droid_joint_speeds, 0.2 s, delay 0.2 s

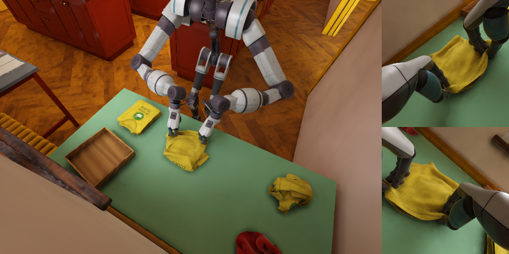R joints 70 21 -68 103 21 -80 56, 690 100 21, 1 0 -100, 97 24 1, 6, tips 21 42 153, 30 69 154, 6 68 153. L joints 41 52 -32 119 29 -73 44, 645 277 23, 1 0 -100, -100 0 -1, 5, tips 22 -41 154, 29 -66 155, 6 -68 155. Torso joints 485. Base. Camera 1206 466 974, -51 -26 -82, -48 88 2

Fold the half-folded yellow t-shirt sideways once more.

[0.00, 0.00, 0.00, -0.01, 0.00, 0.00, 0.00, 1.00, 0.000, 0.003, 0.000, 0.000, -0.013, 0.001, -0.005, -0.014, 0.000, 0.00, 0.00, 0.00, 0.00, 0.00, 0.00, 0.00, 1.00, 0.000, 0.002, -0.002, 0.000, 0.000, 0.000, 0.000, 0.001, -0.002, 0.000, 0.000, 0.000, 0.00]
